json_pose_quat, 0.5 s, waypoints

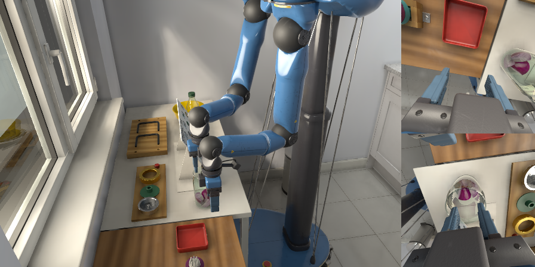R 386 183 180, 1 1 -100, 100 7 1, 37. L 365 345 150, 1 0 -100, 3 -100 0, 71. Base. Camera 444 1197 925, -5 -86 -50, -99 10 -6
{"right": {"position": [0.386, 0.183, 0.180], "rotation": [0.002, -0.680, -0.733, -0.007], "gripper": 0.037}, "left": {"position": [0.365, 0.345, 0.150], "rotation": [0.000, -1.000, -0.015, -0.006], "gripper": 0.071}, "base": [0.000, 0.000, 0.000]}

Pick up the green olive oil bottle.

{"right": {"position": [0.438, 0.116, 0.239], "rotation": [0.036, -0.727, -0.675, -0.122], "gripper": 0.077}, "left": {"position": [0.436, 0.281, 0.184], "rotation": [-0.003, -0.985, 0.173, -0.029], "gripper": 0.056}}
